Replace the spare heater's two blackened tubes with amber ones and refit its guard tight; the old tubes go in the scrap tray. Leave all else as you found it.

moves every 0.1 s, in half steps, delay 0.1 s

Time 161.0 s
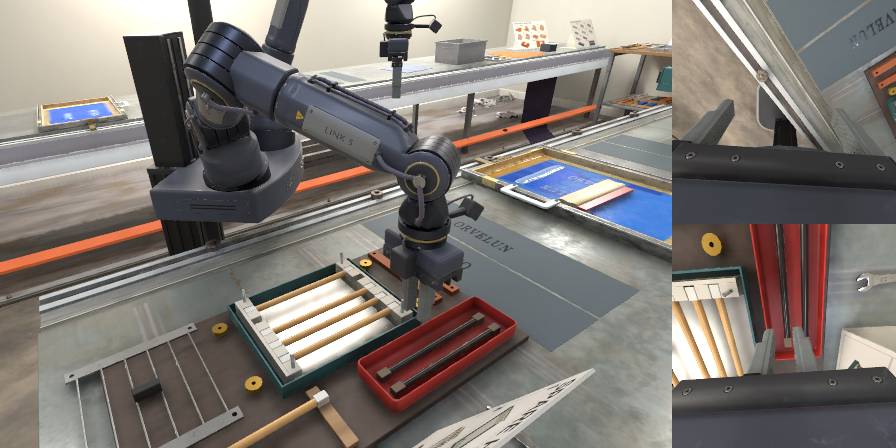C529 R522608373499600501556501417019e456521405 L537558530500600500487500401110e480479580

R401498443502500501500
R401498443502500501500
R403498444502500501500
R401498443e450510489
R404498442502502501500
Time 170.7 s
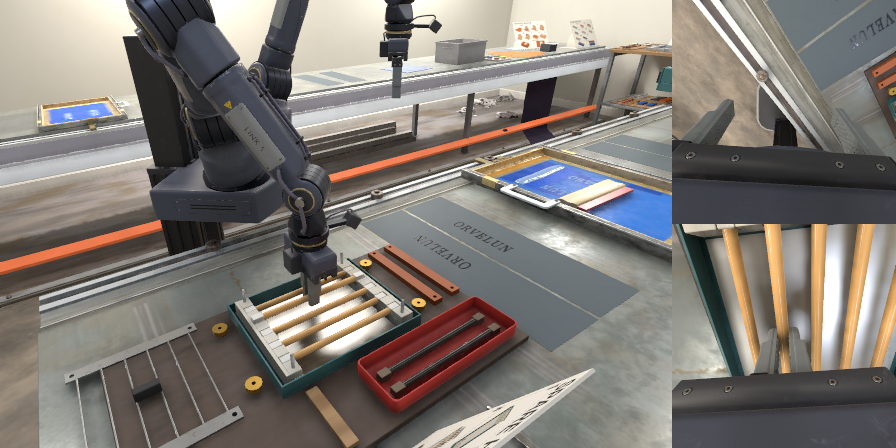C529 R484629410497600504555505417010e443505413 L537558530500600500487500401110e480479580

R499516502
R499512502
hold
hold
R497500501500500500511
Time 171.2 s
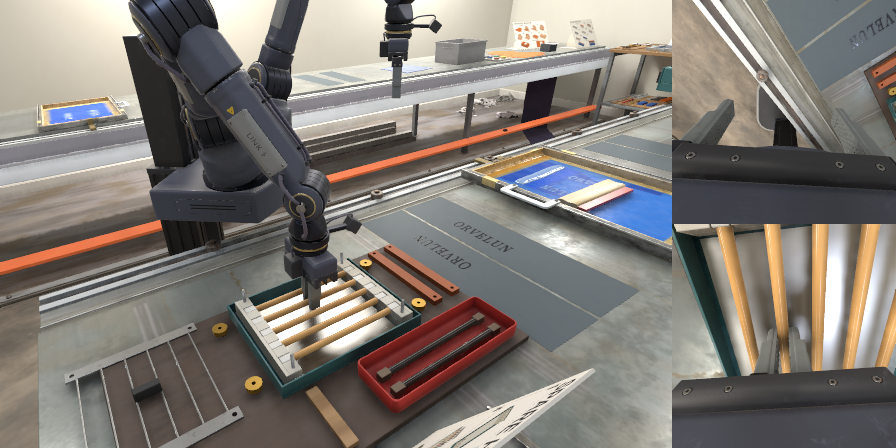C529 R484631410497600504555505417010e444506412 L537558530500600500487500401110e480479580

hold
hold
R499500502
hold
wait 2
R499478502
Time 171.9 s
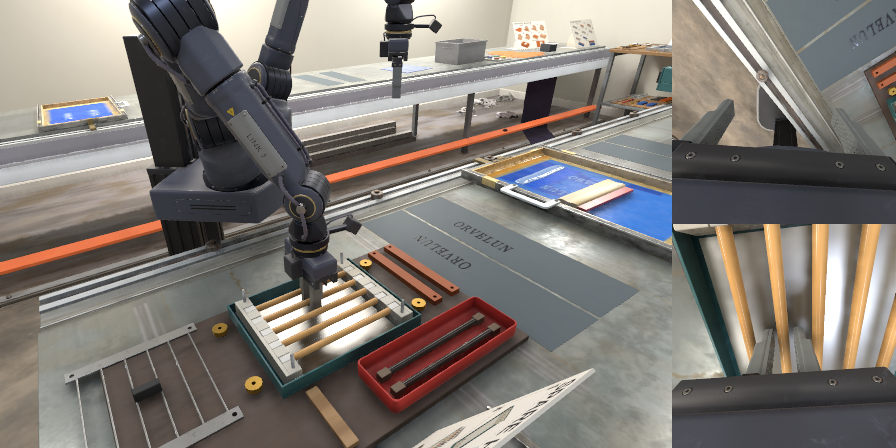C529 R484631409497600504555506417021e444506412 L537558530500600500487500401110e480479580

R500458500
R499444502
R501436503500502500500
R509424508500512500500
R527418517498528499503
